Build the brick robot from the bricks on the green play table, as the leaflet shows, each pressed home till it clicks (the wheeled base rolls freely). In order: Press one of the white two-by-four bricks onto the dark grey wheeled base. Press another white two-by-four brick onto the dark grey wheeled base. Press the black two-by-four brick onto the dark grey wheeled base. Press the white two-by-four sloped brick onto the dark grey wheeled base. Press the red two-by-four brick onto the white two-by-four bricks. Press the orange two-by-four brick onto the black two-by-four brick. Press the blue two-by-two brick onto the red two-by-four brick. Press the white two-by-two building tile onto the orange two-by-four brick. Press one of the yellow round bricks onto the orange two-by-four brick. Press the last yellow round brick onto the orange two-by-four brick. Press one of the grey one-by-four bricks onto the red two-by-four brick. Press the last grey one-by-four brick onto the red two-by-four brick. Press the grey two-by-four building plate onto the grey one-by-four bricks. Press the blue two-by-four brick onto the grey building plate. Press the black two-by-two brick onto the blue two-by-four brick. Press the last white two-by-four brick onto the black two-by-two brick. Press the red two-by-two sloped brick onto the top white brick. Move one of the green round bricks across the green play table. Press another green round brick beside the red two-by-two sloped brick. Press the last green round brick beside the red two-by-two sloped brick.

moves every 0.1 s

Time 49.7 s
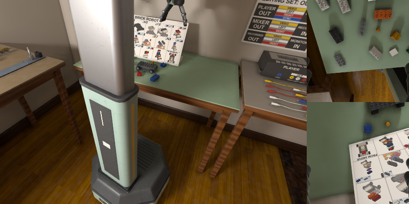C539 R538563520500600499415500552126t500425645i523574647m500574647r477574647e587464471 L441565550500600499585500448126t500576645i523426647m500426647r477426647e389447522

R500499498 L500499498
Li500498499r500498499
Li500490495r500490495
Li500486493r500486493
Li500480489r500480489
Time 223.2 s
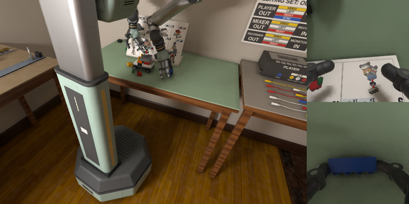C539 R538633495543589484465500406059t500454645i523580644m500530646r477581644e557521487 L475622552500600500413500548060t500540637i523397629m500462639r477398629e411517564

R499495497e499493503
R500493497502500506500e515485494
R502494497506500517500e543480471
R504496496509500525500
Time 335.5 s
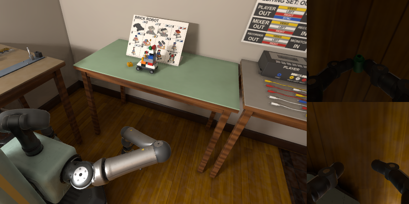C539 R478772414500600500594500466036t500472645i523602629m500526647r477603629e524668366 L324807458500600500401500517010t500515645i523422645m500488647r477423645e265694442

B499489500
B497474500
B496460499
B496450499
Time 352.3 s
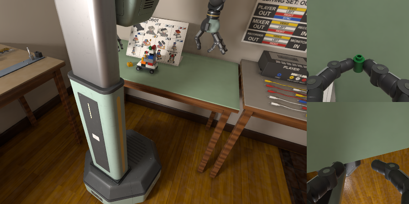C539 R577581467500600500585500447036t500472645i523602629m500526647r477603629e611477410 L436617544500600500407500537010t500515645i523422645m500488647r477423645e375503539

hold
hold
L502503496492492496500
L503508492483484493500
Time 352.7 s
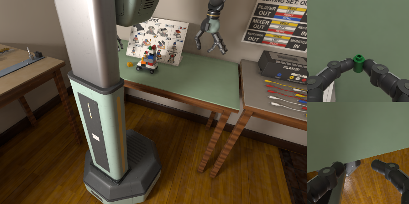C539 R577581467500600500585500447036t500472645i523602629m500526647r477603629e611477410 L437617543502600495406504533010t500515645i523422645m500488647r477423645e374503539

L503509491480482492500t500492497m500511496
L504509491480482491500t500493497m500510496
L503509491480482491500
L503509490480481491500t500491497m500512495
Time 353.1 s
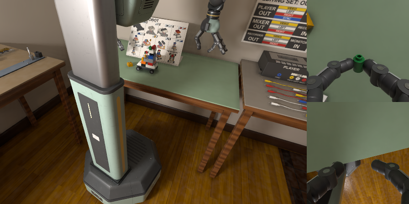C539 R577581467500600500585500447036t500472645i523602629m500526647r477603629e611477410 L438621538519593468402521502010t500515645i523422645m500488647r477423645e372505538

L504509490480481491500t500493497m500510496
L503510490480482491500t500492497m500511496
L503510490480482492500t500493497m500510496
L503510490480482492500t500491497m500512495
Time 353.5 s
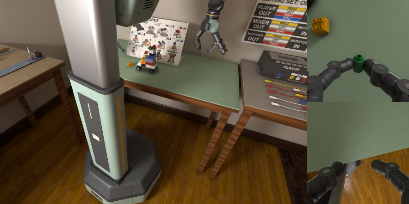C539 R577581467500600500585500447036t500472645i523602629m500526647r477603629e611477410 L441626534542576450410527466010t500515645i523422645m500488647r477423645e373510537

L503510489480482491500t500490496m500515494
L503510488480481491500t500489496m500517493
L503510488480481491500t500487495m500519492
L503510489482482492500t500486494m500521490
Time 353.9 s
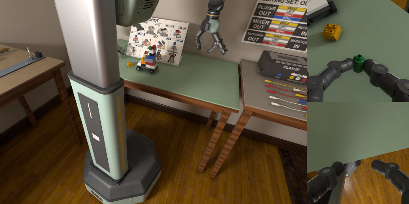C539 R577581467500600500585500447036t500472645i523602629m500526647r477603629e611477410 L442629530562556445424523439009t500515645i523422645m500488647r477423645e373519535

L501513493489489495500m500522489
L500513497
L501508499t500486494
L501502499500499500500
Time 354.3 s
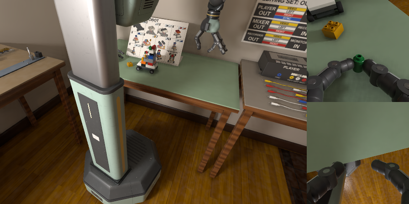C539 R577581467500600500585500447036t500472645i523602629m500526647r477603629e611477410 L443635528572545447434518427009t500515644i523422645m500488647r477423645e375526534

hold
hold
hold
hold
L500500498
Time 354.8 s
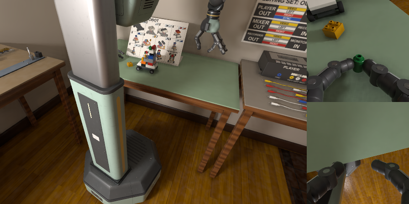C539 R577581467500600500585500447036t500472645i523602629m500526647r477603629e611477410 L443635528572545447435518426009t500515644i523422645m500488647r477423645e374526533

hold
hold
hold
L499502499
L499505499
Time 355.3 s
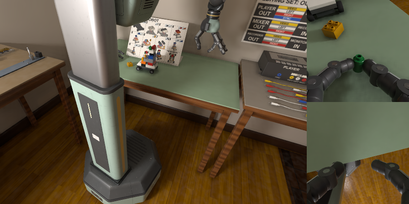C539 R577581467500600500585500447036t500472645i523602629m500526647r477603629e611477410 L443635527572545447435518426009t500515644i523422645m500488647r477423645e375527533

L500505499
L500503500
hold
hold
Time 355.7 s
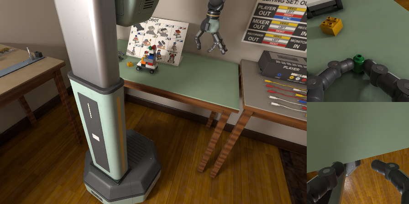C539 R577581467500600500585500447036t500472645i523602629m500526647r477603629e611477410 L443637527572544447435518426009t500515644i523422645m500488647r477423645e375528533

Lt500489496m500517493
L500500499t500496499m500506498
Lt500501500m500499500
hold
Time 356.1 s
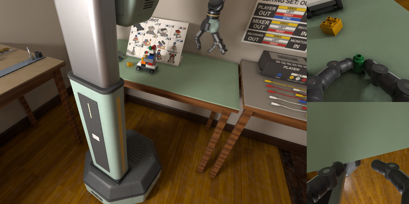C539 R577581467500600500585500447036t500472645i523602629m500526647r477603629e611477410 L443637527572545447435518426012t500516645i523422645m500486647r477423645e375528533

Lt500501500
L501500499t500501500m500500499
Lt500503500m500498500
Lt500508500i500492496m500492500r500492496
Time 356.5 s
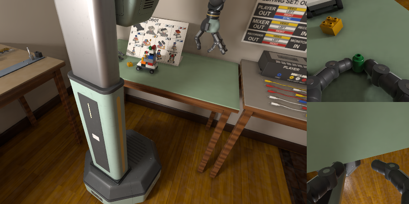C539 R577581467500600500585500447036t500472645i523602629m500526647r477603629e611477410 L443637527572545447435518426015t500517645i523422645m500485647r477423645e376528533

Lt500513500i500486492m500488500r500484491
Lt500516500i500484491r500483490
Lt500516500i500485490m500494500r500484490
Lt500514500i500488491r500488492
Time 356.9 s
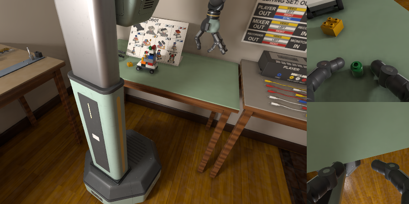C539 R577581467500600500585500447036t500472645i523602629m500526647r477603629e611477410 L443637527572544447435518426036t500528644i523405635m500474647r477403634e376528533

Li500492493r500492494
Lt500509501
Li500497497r500498498
L498501498
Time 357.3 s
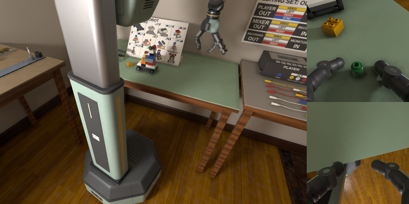C539 R577581467500600500585500447036t500472645i523602629m500526647r477603629e611477410 L444637527572544447435518426039t500531643i523399630m500474647r477399630e376528534

L498500498t500506502
Lr500497498
L499500499t500504502
Lt500503502r500498498
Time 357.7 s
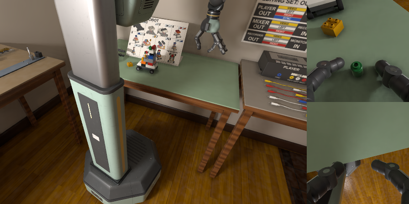C539 R577581467500600500585500447036t500472645i523602629m500526647r477603629e611477410 L443636528572544447435518426041t500533645i523398629m500474647r477398630e375528533

L499499498t500502502
Lt500501501
hold
L500500499t500499500
Lt500499500
Lt500498500
L500496499t500497500
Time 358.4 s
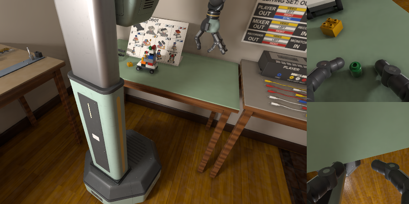C539 R577581467500600500585500447036t500472645i523602629m500526647r477603629e611477410 L443636527572545447435518426041t500532646i523398629m500474647r477397629e375528533

L500492499
L500487500t500497499
L500484499501500501500t500497499
L500488499503497506500e490482499
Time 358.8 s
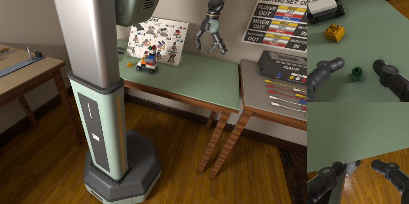C539 R577581467500600500585500447036t500472645i523602629m500526647r477603629e611477410 L443632527572545448435518426037t500529645i523398629m500474647r477397629e372523533

L501494499505494512500
L501497498506492515500
L500497498506492515500
L501497499506493515500
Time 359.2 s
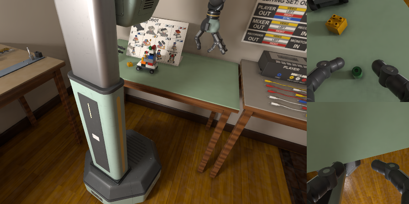C539 R577581467500600500585500447036t500472645i523602629m500526647r477603629e611478410 L443630527566563459440512421036t500528645i523398629m500474647r477397629e366515530

L501498499506493515500
L501498498507492515500
L501498498507492515500
L502498499506492515500
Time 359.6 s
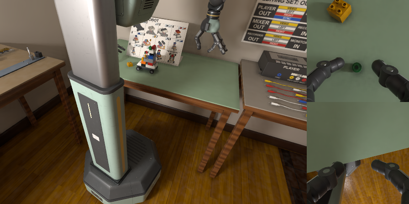C539 R577581467500600500585500447036t500472645i523602629m500526647r477603629e611478410 L443630527553580473447507415036t500528645i523398629m500474647r477397629e362511527

L501498499506493515500
L501498498506493515500
L502498498507493515500
L502499498507492515500
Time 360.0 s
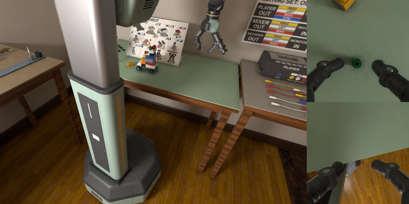C539 R577581467500600500585500447036t500472645i523602629m500526647r477603629e611478410 L444630527538591485455504411036t500528645i523398629m500474647r477397629e363511528

L502499498506492515500
L501499499506493515500
L502499499506493515500
L502499498506492515500e533512524
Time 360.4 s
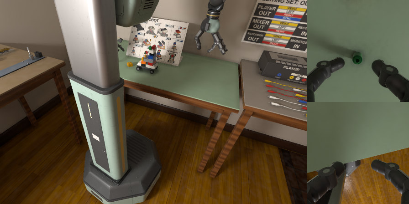C539 R577581467500600500585500447036t500472645i523602629m500526647r477603629e611478410 L444630527515599499466504406036t500528645i523398629m500474647r477397629e371515535

L502499498506493514500
L501499499504496509500
L500500499
hold
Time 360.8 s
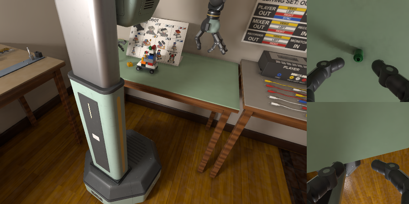C539 R577581467500600500585500447036t500472645i523602629m500526647r477603629e611478410 L444630527502600505472506404036t500528645i523398629m500474647r477397629e381518541

hold
hold
hold
L500505500t500497500m500504500
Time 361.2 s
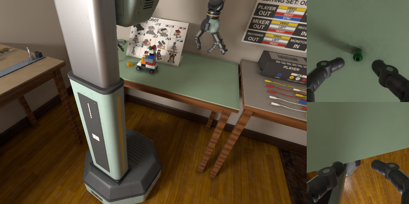C539 R577581467500600500585500447036t500472645i523602629m500526647r477603629e611478410 L444630527502600505472505404036t500528645i523398629m500474647r477397629e381518541

L499511500t500495500m500506500
L499512499
L499510499t500495500m500506500
L499505499t500495500m500506500
